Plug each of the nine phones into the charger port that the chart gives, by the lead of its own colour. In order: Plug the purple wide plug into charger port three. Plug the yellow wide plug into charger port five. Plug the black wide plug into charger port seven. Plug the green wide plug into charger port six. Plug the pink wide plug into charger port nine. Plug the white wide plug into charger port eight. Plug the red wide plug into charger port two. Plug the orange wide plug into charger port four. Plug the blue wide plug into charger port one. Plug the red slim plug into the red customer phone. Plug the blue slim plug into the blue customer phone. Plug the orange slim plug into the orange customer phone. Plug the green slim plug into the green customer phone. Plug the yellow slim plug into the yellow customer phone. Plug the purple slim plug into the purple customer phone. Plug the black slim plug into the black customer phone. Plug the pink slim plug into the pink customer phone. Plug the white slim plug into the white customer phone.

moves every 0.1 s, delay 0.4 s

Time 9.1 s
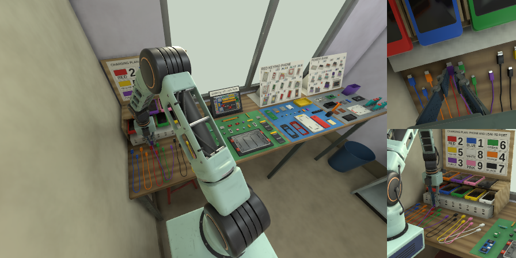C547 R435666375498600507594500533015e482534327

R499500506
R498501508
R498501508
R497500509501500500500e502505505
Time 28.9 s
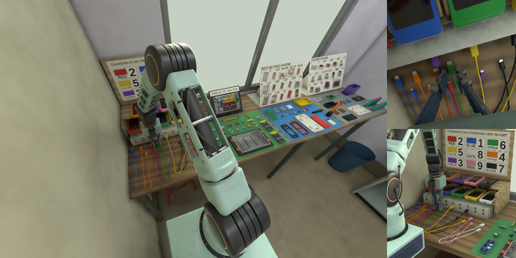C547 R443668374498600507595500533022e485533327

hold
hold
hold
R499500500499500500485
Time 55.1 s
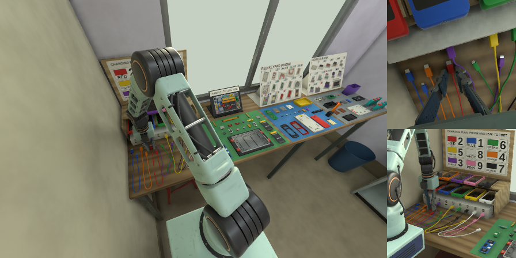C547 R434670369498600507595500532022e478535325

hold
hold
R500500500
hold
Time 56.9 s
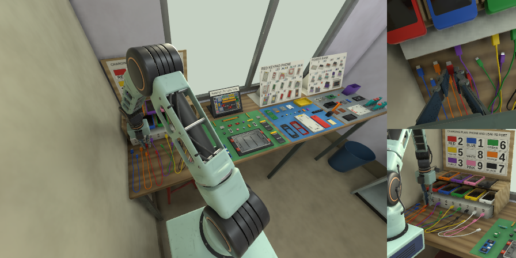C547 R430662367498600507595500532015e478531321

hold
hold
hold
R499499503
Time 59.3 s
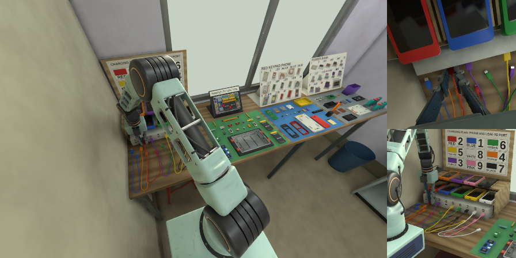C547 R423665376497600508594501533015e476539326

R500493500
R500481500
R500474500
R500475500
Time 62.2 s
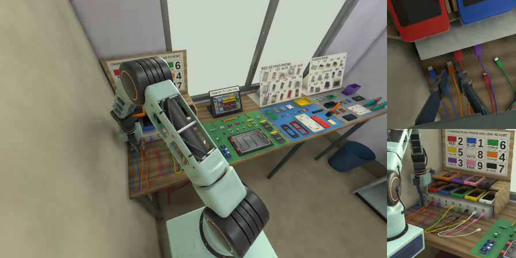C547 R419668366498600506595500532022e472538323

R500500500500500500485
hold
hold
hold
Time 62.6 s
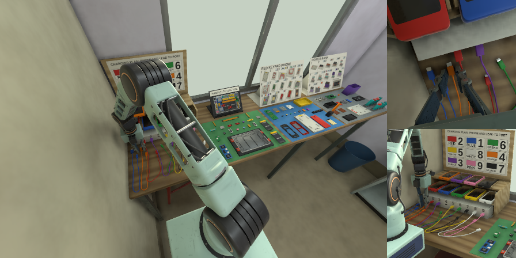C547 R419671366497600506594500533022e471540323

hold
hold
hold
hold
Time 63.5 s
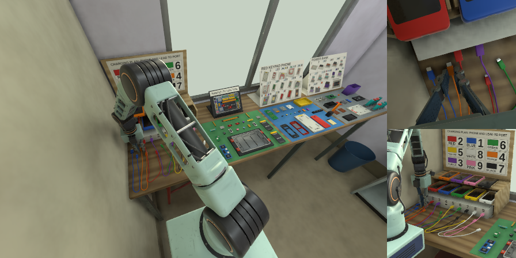C547 R419671366498600506594500533015e471540323

R513485505
R526495510
R538501515
R544504516
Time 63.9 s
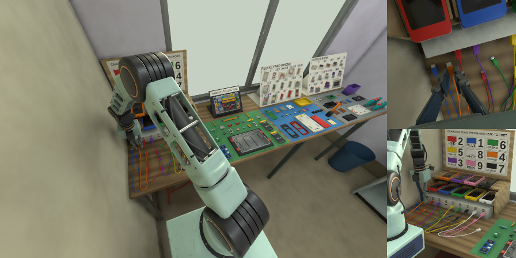C547 R419662366497600506594500533015e473536321

R542504516
R533508512500501499500
R523512509
R513512509501500499500
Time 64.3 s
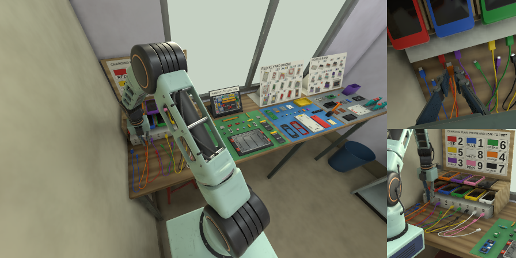C547 R432660371497600506594501533015e480531322

R507509508
R503505506
hold
hold
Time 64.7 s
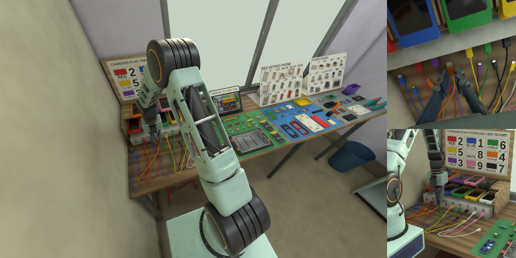C547 R445664376498600506595500533015e487530326

hold
hold
R498500502
R497499505
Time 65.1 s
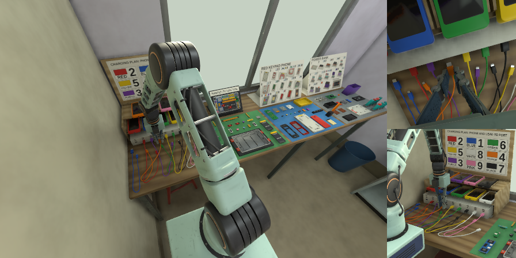C547 R446666378498600507595500533015e487532328

R497500506
R498500506
R498500507
R498500507501500501500
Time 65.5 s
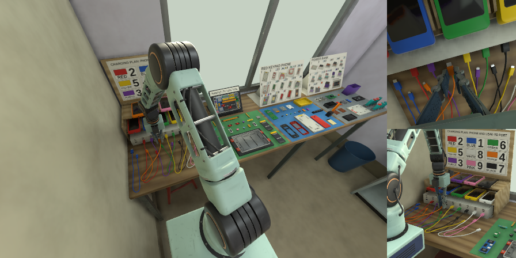C547 R446665379498600507594500533015e487532328

R497500508
R496500510
R495500512502500501500
R495500513
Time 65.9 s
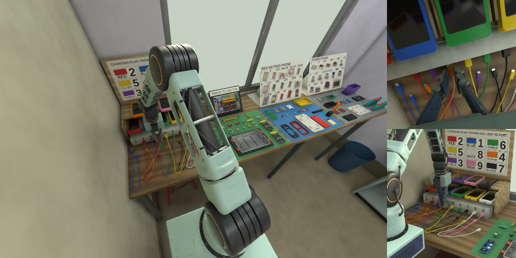C547 R445665382498600507594500533015e486534329

R495500512
R496500508
R498500503502500501500
R500500498501500501500
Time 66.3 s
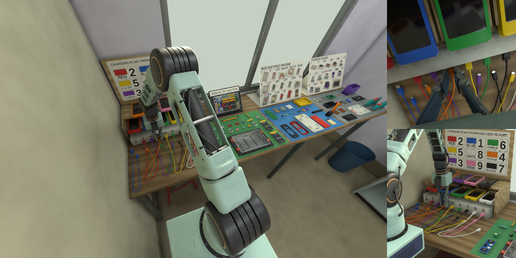C547 R444665384498600506595500533015e486535331

R500500497500500500500
hold
hold
R500500497499500500510
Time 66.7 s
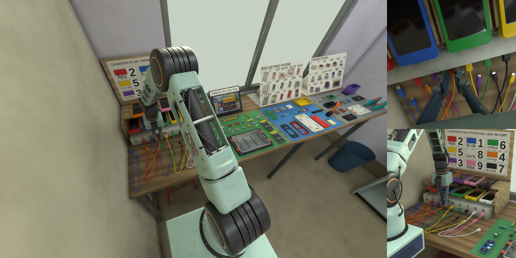C547 R444665384498600507595500533015e486535330

R500500497499500500507
hold
hold
R500498500
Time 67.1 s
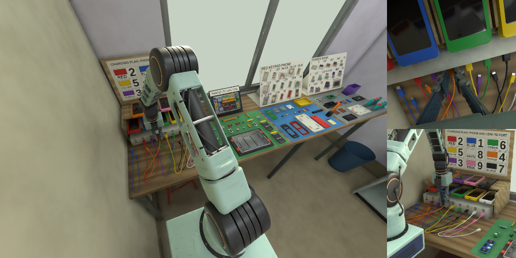C547 R444665384498600507595500533015e486535330

R500487500e507493498
R500475500
R498474499
R492480495500500501500
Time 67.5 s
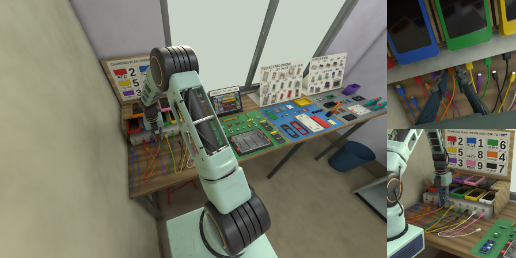C547 R444665383498600506595500533022e486535330

R479490490499499502500
R468499484498499503500
R458506480498499504500
R453508477499499504500
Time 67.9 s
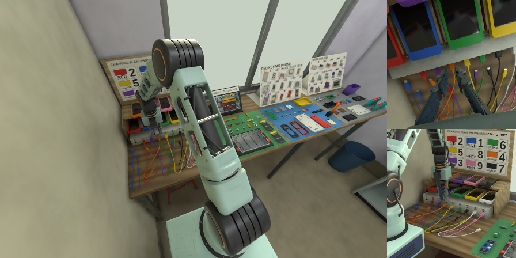C547 R443656383497600507595500533022e489531328

R453509476499499504500
R455508477499499504500
R464507481499499504500
R474505487499499503500
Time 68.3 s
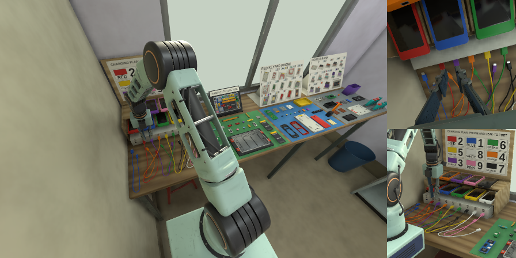C547 R428656375492600504594506534022e485531326

R487502494499500502500
R496500498
hold
hold
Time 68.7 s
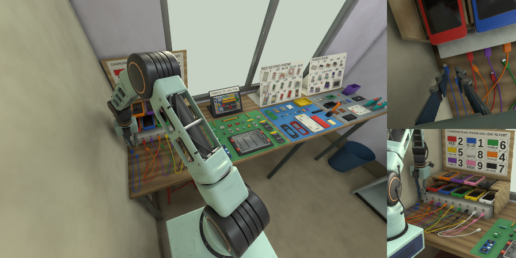C547 R411659366488599503593511535022e476536324

R500509498500501500507
R499518495
R499521494500502500500
R499518496
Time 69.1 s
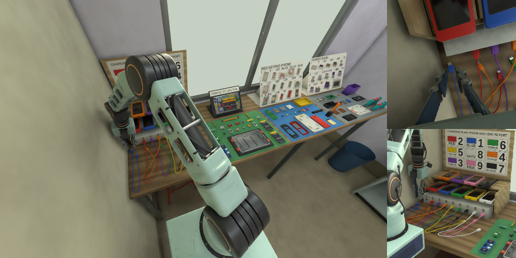C547 R408660365486599502593512535022e475537324

R500514498
R500511500
hold
hold
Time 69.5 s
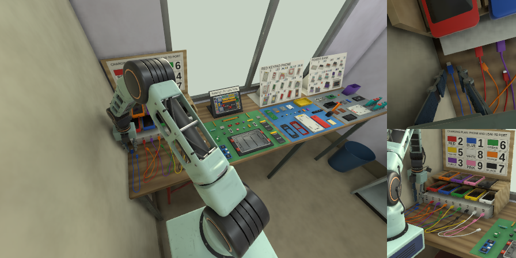C547 R408666363486599502594512533029e473539324

R500501500500500500478
hold
hold
hold
hold
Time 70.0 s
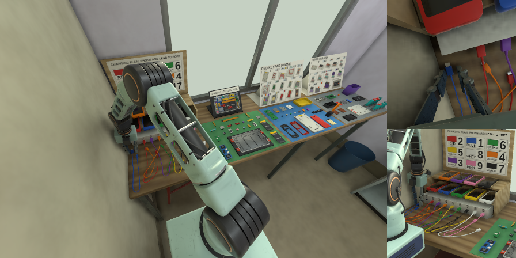C547 R408670363486599502594512532029e471542325

hold
R500501500
hold
hold
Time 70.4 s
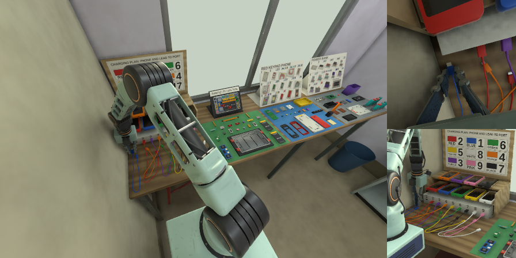C547 R408670363486599502594512533015e471542325

R502493501
R505487503
R511486507501500498500
R515491511502500496500
R510496512
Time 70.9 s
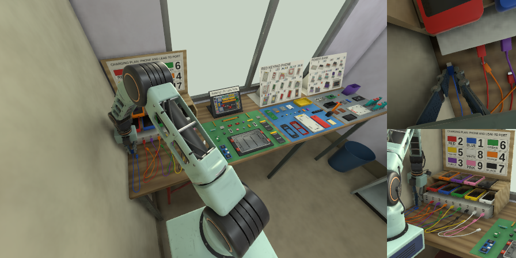C547 R408670363486599502594512533015e471542325

R504498510501500498500
R501500505
R500500502
hold
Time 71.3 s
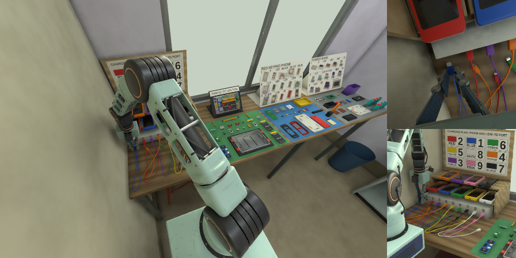C547 R413665366489599504594509533015e474538324

R500500500
hold
R499500502
R498500505
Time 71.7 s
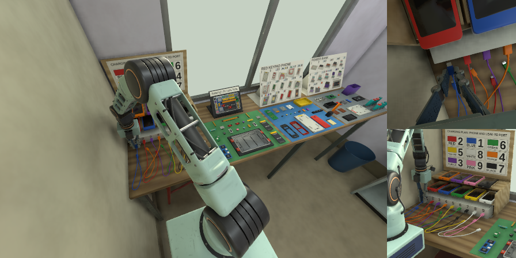C547 R414665369491599505594507533015e473539325

R497500507
R497500507
R497500508501500501500
R497500510
R496500512
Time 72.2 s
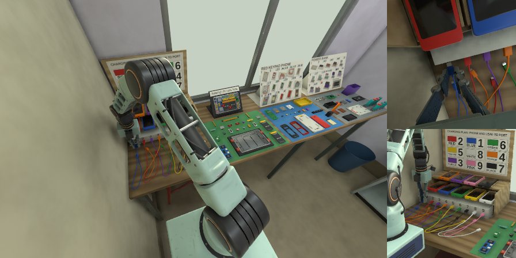C547 R413665370491599505594507533015e473540325

R495500514502500501500
hold
hold
R499501503502500501500
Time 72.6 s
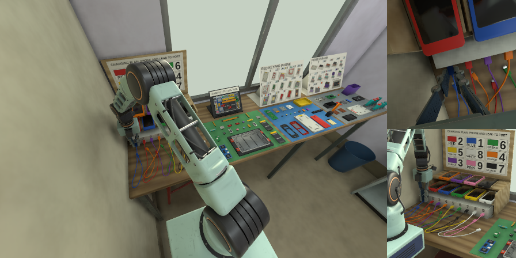C547 R412665372491599504594507533015e473541327

R501501498501500501500
R501501497500500500500
hold
hold
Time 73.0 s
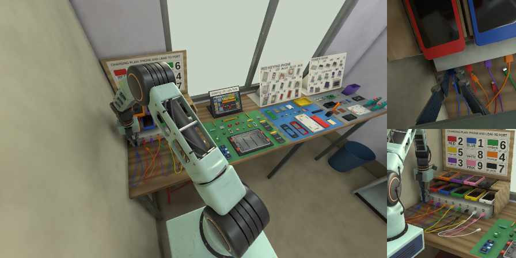C547 R412665374491600504594507533015e472543327

R501500498499500500510
R501500498499500500507
hold
hold
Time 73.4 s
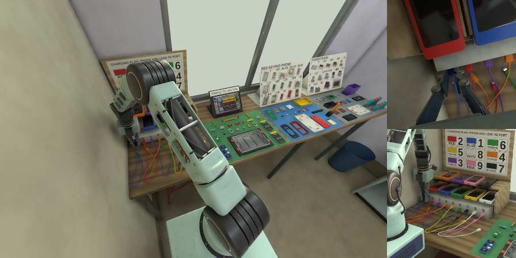C547 R412665373490599505594507533015e473541326

R500499500
R500488500
R500477500500500500495
R501475499
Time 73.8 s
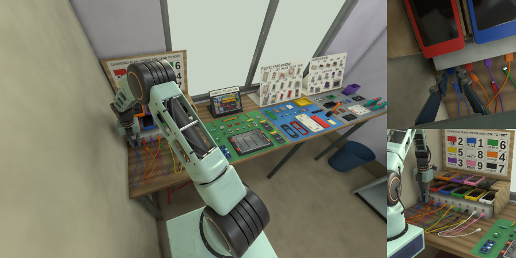C547 R412665372490599504594508533022e473541326

R503481499
R511490497500500499500
R520499494501500498500
R532505490501499498500
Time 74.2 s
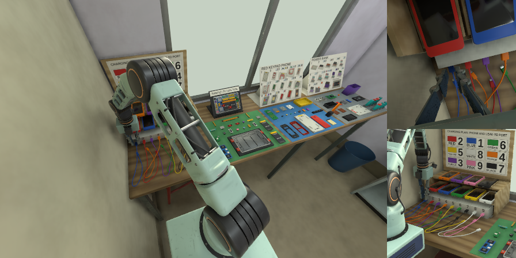C547 R412661372490599504594508533020e475539325

R541507487500499497500
R546508487500499497500e519484495
R545508487501499497500e517485495
R536506489501500497500e512489495
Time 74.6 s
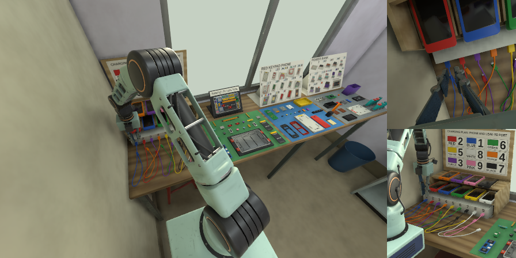C547 R417655371492600505594506533017e478533322

R524504492500500497500e507494497
R512503497e503498499
R504501499
hold
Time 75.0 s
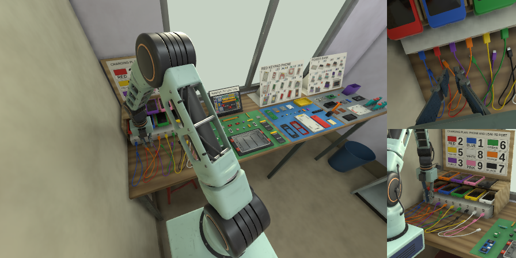C547 R436658365495600506594502535017e485526320

hold
R490504499500499500500
R482507498500497500500
R482509497
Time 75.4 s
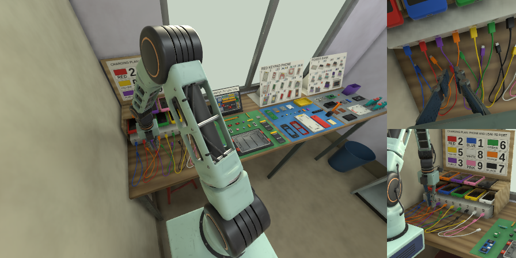C547 R443659363497600507594500535017e487524319

R487509498500499500500
R493513499
R498517500
R500514500
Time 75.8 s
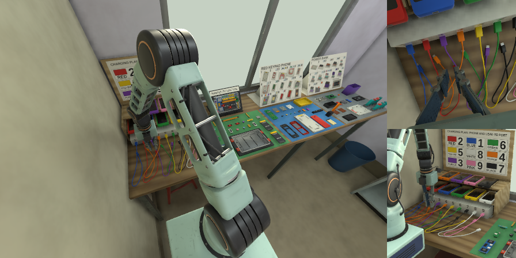C547 R439661362497600506593500537017e485526320

R501508500
R508503498
R516501497
R518500497
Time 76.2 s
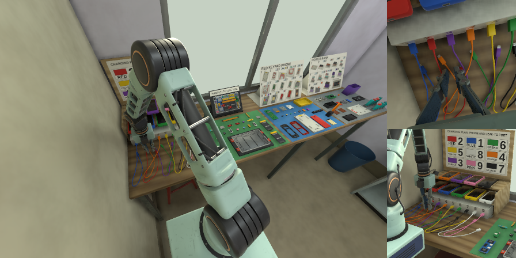C547 R436667362498600506593500537017e481530321

R517500497
R510500498
R504500499
hold
